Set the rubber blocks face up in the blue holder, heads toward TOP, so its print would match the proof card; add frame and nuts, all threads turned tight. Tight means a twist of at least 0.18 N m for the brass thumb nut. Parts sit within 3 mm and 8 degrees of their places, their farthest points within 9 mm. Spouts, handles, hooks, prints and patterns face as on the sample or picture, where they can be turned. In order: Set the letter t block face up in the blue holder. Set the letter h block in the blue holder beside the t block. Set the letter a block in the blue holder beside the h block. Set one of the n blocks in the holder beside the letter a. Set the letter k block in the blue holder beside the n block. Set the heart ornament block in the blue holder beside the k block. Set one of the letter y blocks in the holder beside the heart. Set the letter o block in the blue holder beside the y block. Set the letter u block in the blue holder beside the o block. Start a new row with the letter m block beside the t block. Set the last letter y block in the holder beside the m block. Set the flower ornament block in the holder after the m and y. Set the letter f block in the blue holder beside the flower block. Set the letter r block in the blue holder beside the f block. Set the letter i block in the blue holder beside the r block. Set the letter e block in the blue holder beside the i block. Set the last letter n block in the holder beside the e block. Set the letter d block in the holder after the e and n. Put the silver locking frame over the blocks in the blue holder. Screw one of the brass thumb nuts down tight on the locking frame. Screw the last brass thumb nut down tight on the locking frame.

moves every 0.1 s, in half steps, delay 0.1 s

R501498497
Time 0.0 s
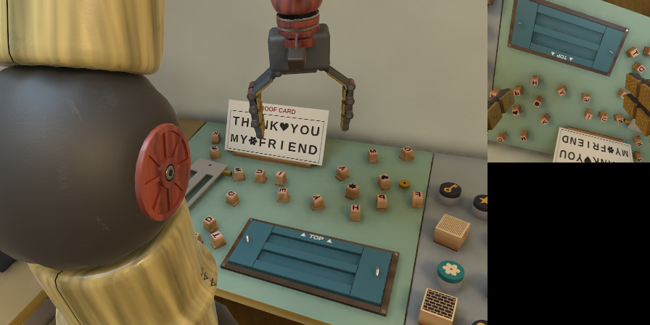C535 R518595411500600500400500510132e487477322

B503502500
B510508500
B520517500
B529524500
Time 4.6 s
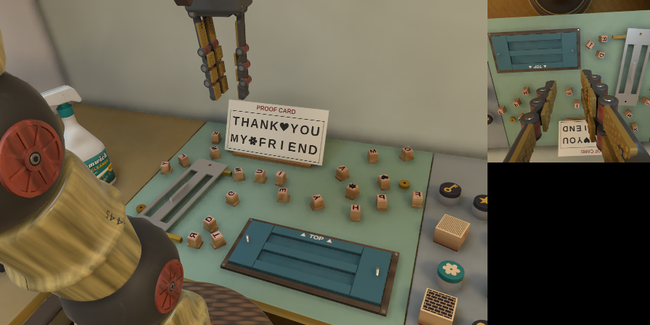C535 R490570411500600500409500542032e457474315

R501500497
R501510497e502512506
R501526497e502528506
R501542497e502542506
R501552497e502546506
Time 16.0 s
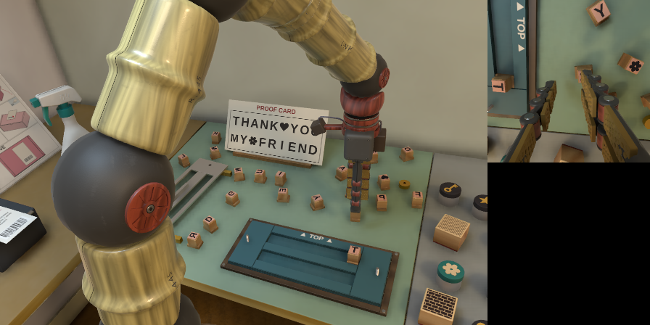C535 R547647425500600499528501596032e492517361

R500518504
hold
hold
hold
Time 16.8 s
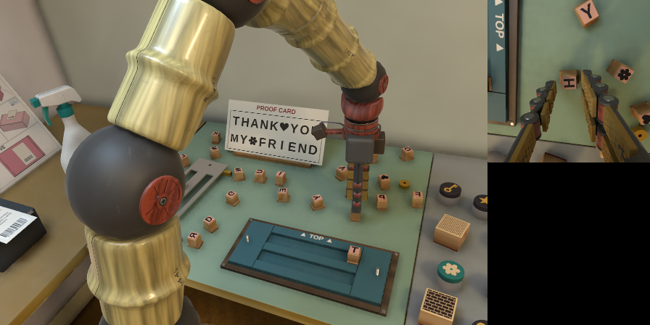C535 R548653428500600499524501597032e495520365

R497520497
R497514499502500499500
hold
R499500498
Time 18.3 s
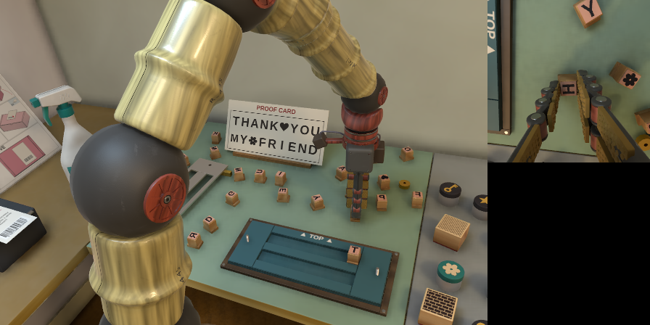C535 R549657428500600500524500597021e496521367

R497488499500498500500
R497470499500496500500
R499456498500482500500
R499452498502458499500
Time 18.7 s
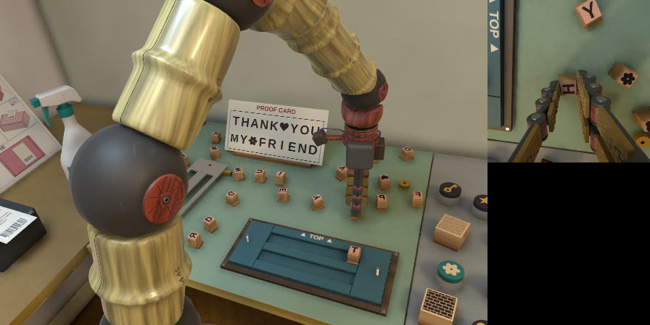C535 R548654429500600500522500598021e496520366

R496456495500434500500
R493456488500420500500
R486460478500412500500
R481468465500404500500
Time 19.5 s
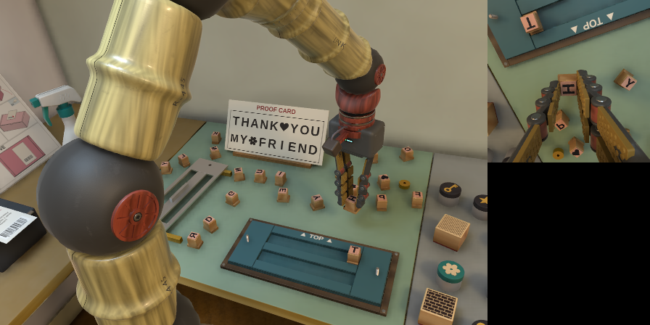C535 R544643419500600500419500558021e487513355

R474496453500388500500
R475496452500390500500
R475498452500392500500
R475500452498396501500
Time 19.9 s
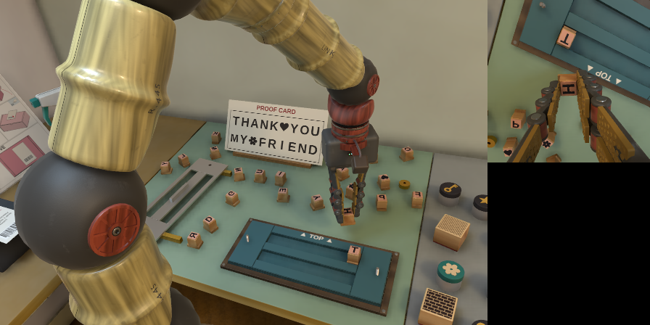C535 R539643409500600500401500486021e482511348

R475504456498400501500
R477508460498406501500
R482514467500416500500
R487518475500424500500
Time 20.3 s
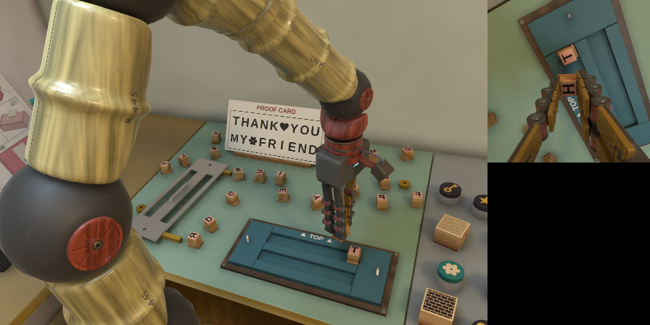C535 R534644401500600500432500427021e478510343

R492526486500444500500
R497534493500470500500
R498530496
R499514498
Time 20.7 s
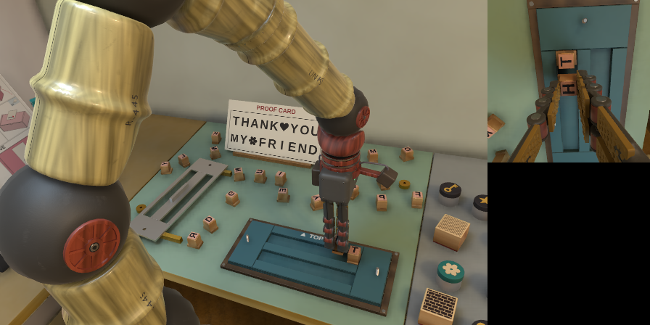C535 R533651399500600500459500409021e479510344

hold
hold
hold
hold
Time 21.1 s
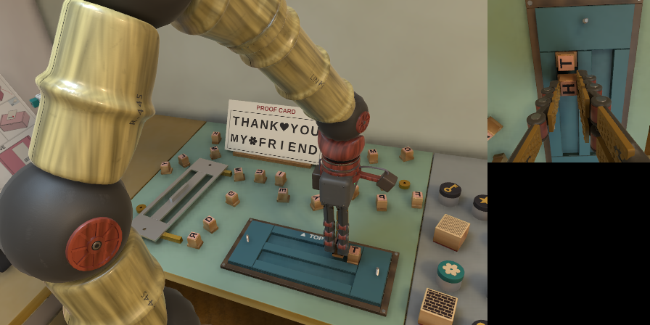C535 R533652399500600500459500409021e480511344

R506502498
R509504496
R509506496
R506506498
R501508497
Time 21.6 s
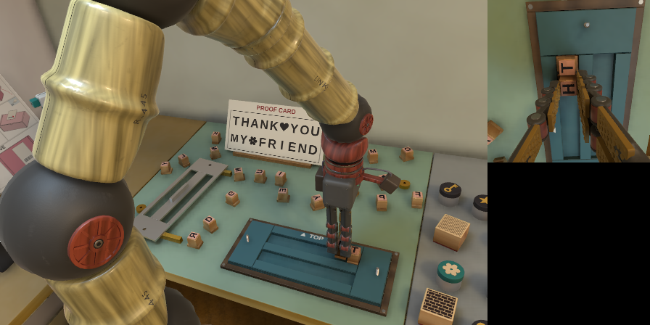C535 R535653398500600500459500409021e481511345

R499510498
R499510498
R499508498
hold
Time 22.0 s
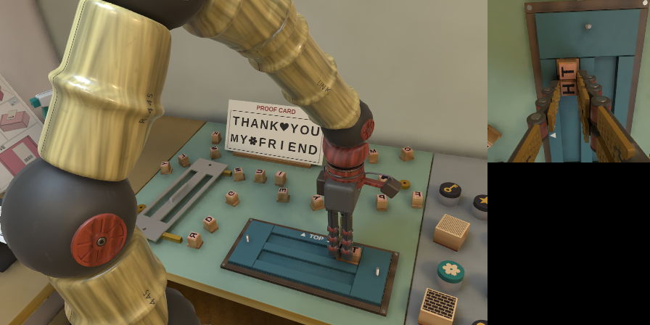C535 R535655398500600500459500409021e482512347

hold
hold
R499500498500500500511
hold
hold
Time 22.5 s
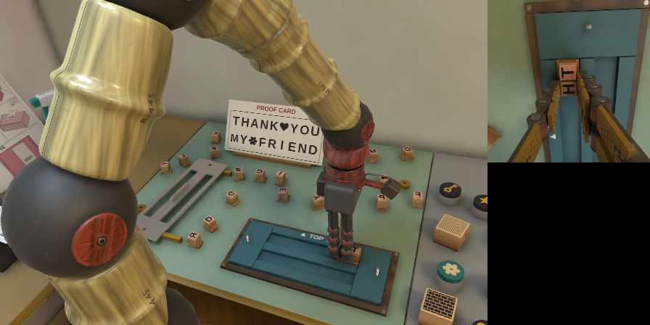C535 R535656398500600500459500409021e483512347

hold
hold
hold
hold
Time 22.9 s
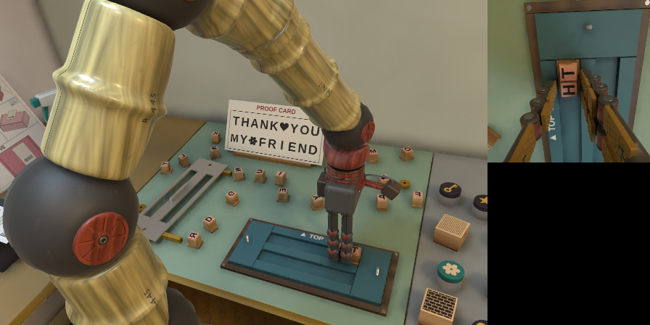C535 R535656398500600500459500409032e483512347

hold
R499486498
R499466498500502500500
R503448523500508500500
R510442565500518500500
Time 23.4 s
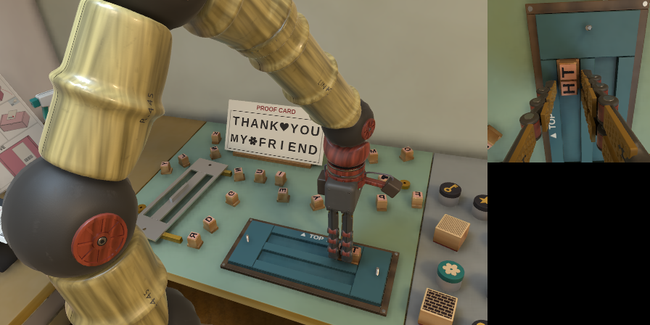C535 R535654398500600500458500409032e482512346

R517456608500526500500
R523478633500530500500
R525494641500534500500
R523498642500536500500
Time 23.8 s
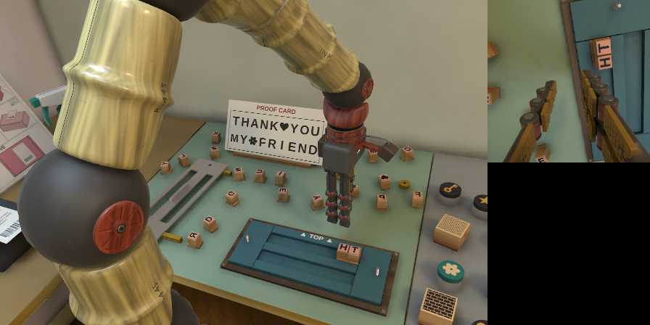C535 R539645417500600500445500417032e485513353

R523498642502538499500
R523498642504538498500
R522502636504536498500
R520508626504532498500
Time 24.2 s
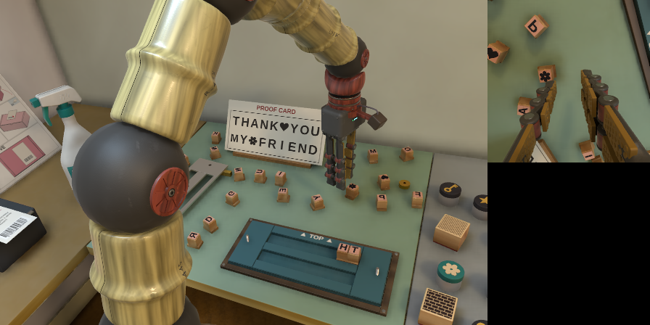C535 R543645445500600499425499433032e493521372

R517518597502528499500
R509528557502522499500
R503526523502516499500
R499514503
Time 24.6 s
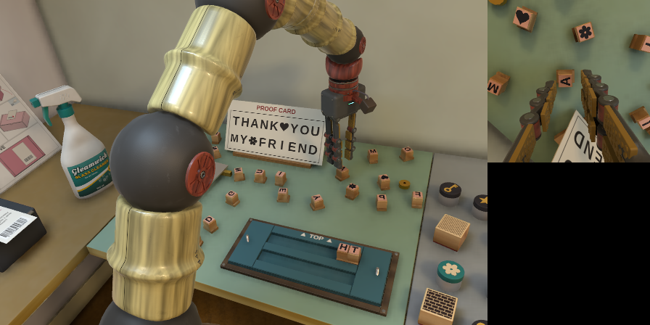C535 R547649466500600498414499449032e498531386

hold
hold
R499496498502500499500
hold
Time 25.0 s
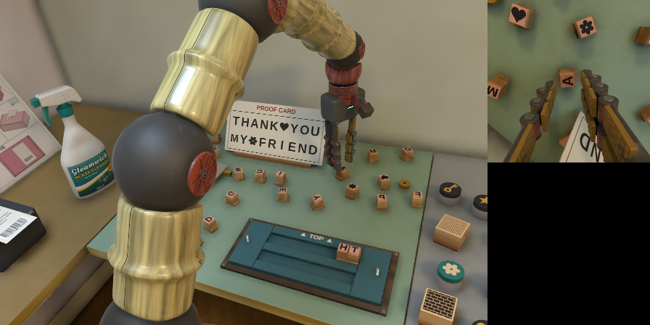C535 R547651466500600499412500452032e499532387

hold
hold
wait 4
R498504496500496500500
R500510496500494500500
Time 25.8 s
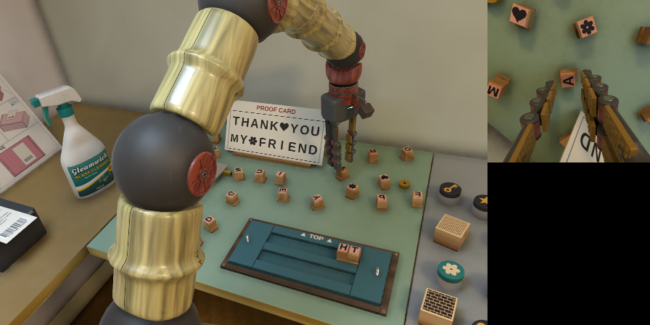C535 R547651466500600500412500452032e499532387

R500518496
R498520496500498500500
R497520497
R497516499
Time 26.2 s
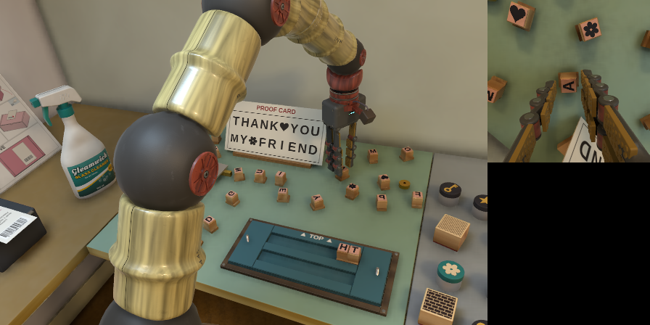C535 R547655466500600500414500450032e500533388

R497508499
hold
hold
hold
R499496498500500500487
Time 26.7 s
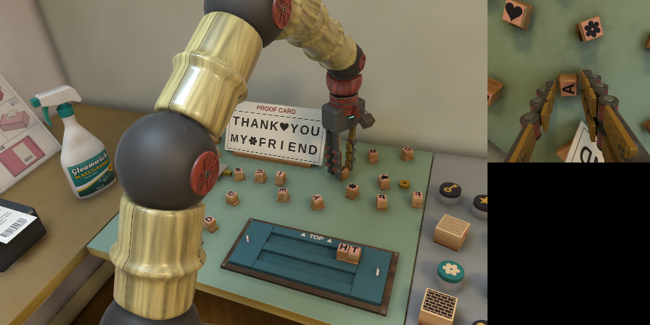C535 R547657466500600500414500450032e500534389

hold
hold
hold
R497496497
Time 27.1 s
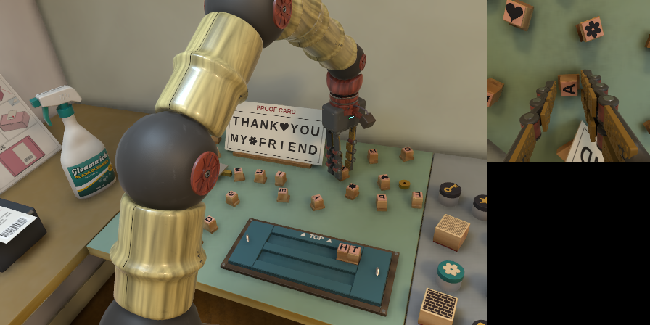C535 R548657466500600499414500450032e500534389

hold
hold
R497496499502500499497
R499486498
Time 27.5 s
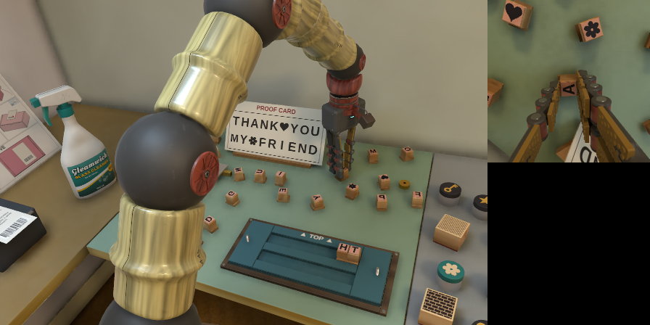C535 R547657466500600500414500450021e500534389

R499468498500498500500
R495442487500494500500
R489420468500486500500
R479424435500478500500
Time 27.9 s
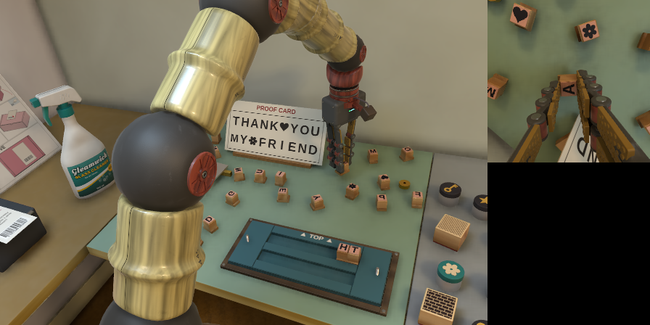C535 R547651465500600500415500447021e499532387

R472450401500472500500
R463482377500468500500
R462494368498466501500
R461496367498466501500
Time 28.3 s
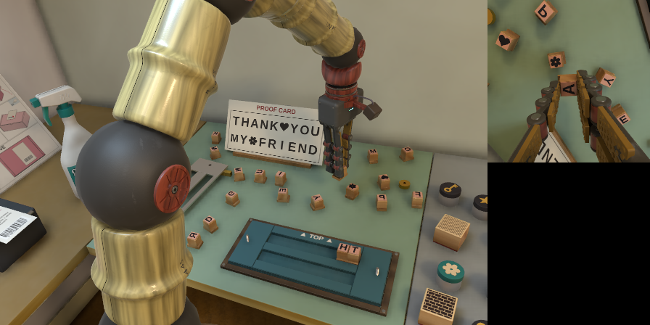C535 R542642445500600501427501432021e492520372

R462498368498466501500
R461498367498466501500
R461498367498468501500
R464508378498472501500
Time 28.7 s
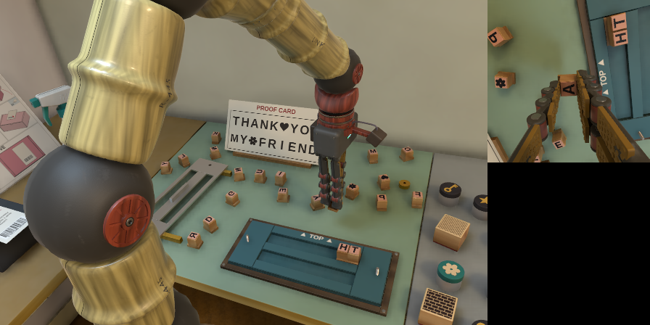C535 R534642419500600501445501417021e483513354

R470526398497474499500
R479540431496480500500
R490542465
R499530492498498501500
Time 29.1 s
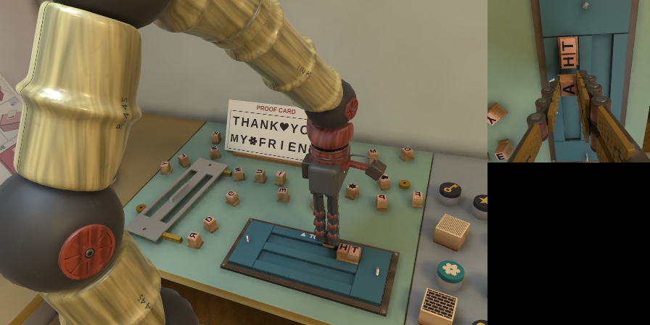C535 R529648401500600500459501409021e476510342

R500514500
R499502498
hold
hold
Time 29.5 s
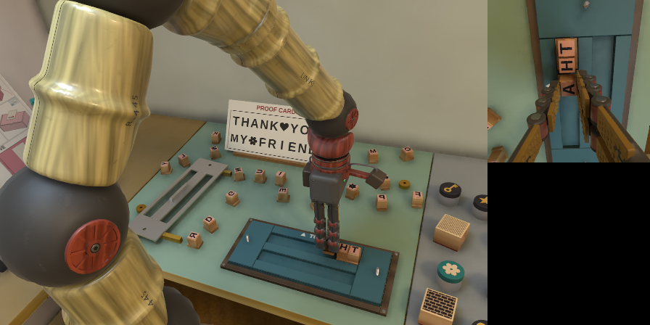C535 R529651401500600500459500409021e478511344

R501500497
R503504497
R506508498
R504508498
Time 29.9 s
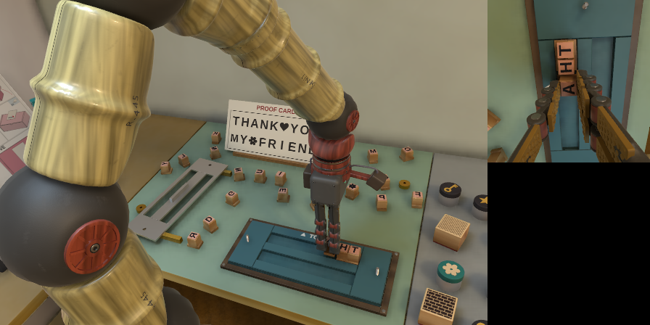C535 R530652400500600500459500409021e478511344

R502508499
R499508498
R499508498
R499508498
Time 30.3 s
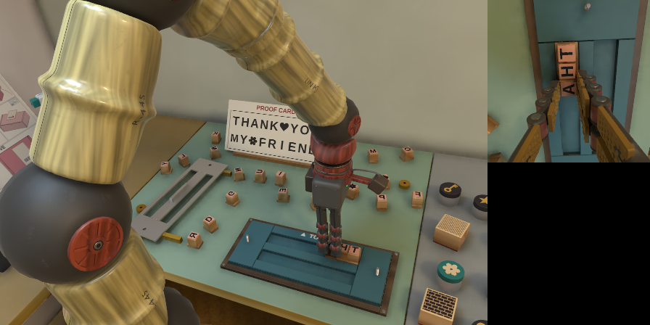C535 R530655400500600500459500409021e480512346

hold
R499500498
hold
hold
R499500498500500500511
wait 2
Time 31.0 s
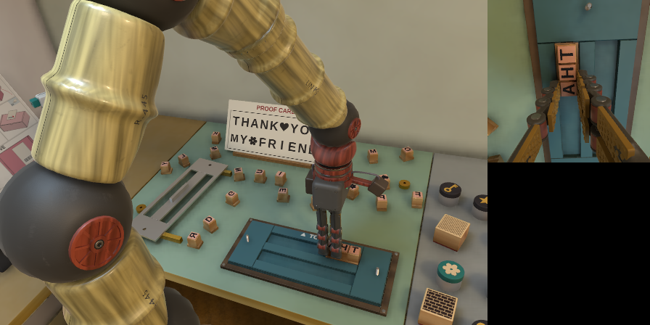C535 R530655400500600500459500409021e480512346

hold
hold
hold
R498486496
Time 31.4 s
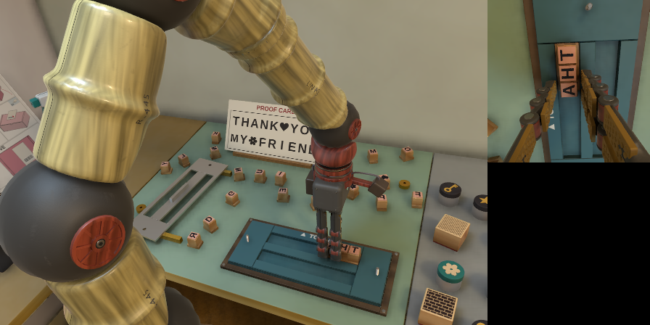C535 R531656401500600500459500409032e481512347

R498468496
R487450516500508500500
R467442546500518500500
R446452579500528500500
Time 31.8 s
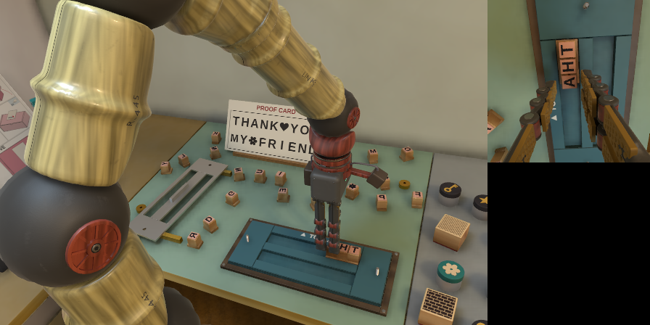C535 R529649402500600500455500410032e478511344

R433474598500534500500
R426492609500538500500
R424498612503540501500
R424500612503542501500
